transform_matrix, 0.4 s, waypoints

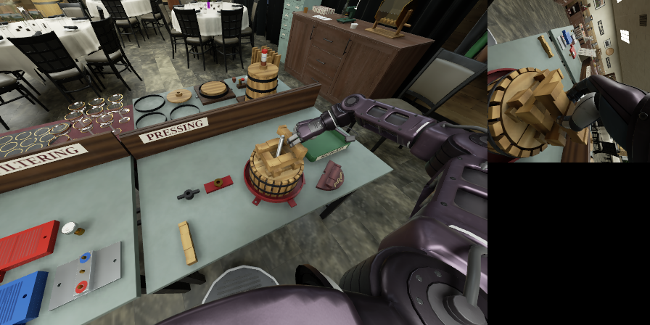R 494 -312 1016, 38 19 -90, -16 98 14, 26, tips 12 18 104, 19 57 105, 4 57 105, -9 36 47, -18 35 43. Base. Head -14 52. Camera 124 -22 1447, 60 -15 -78, -25 -97 0
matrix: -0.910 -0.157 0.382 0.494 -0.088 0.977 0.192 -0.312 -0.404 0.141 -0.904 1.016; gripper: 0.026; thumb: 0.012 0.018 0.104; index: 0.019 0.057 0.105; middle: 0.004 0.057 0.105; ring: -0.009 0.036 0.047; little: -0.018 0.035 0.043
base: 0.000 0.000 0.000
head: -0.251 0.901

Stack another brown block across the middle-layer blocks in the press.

matrix: -0.897 -0.153 0.416 0.492 -0.080 0.979 0.188 -0.312 -0.436 0.135 -0.890 1.007; gripper: 0.012; thumb: 0.014 0.042 0.096; index: 0.018 0.044 0.101; middle: 0.004 0.046 0.101; ring: -0.009 0.036 0.046
